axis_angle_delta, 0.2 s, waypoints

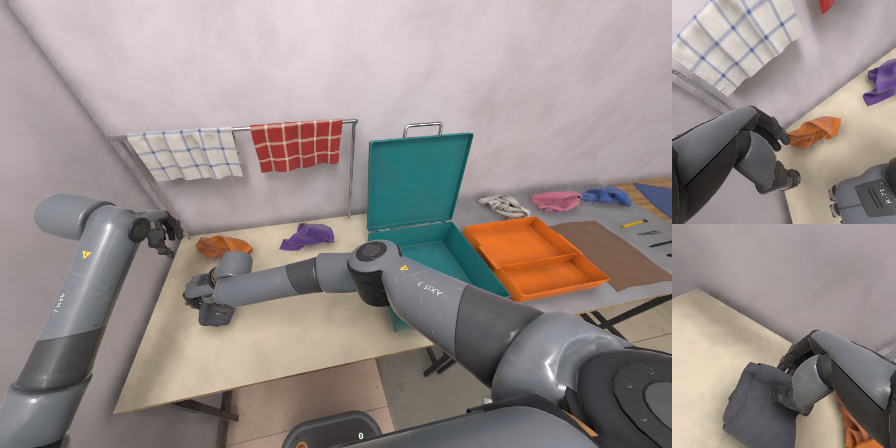R 490 310 51, 4 17 -98, 23 96 18, 17, tips 17 30 123, 25 64 125, 6 64 124, -14 64 121. L 572 341 237, 0 0 -100, -100 -2 0, 40, tips 17 -18 124, 26 -75 125, 6 -75 125, -15 -75 121. Base. Head -10 45. Camera 130 -14 683, 70 -12 -71, -17 -98 0

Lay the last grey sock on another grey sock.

right position: 0.1 0.2 0.0; rotation: 0.99 -0.16 0.00 0.5; gripper: 3.1; thumb: 0.0 -1.1 0.0; index: 0.1 0.6 0.0; middle: 0.0 0.6 0.0; ring: -0.1 0.7 0.0
left position: 0.0 0.0 0.0; thumb: -0.1 0.0 0.0; index: 0.0 0.0 0.1; middle: 0.0 0.0 0.0; ring: 0.0 0.0 0.0
base: 0.0 0.0 0.0
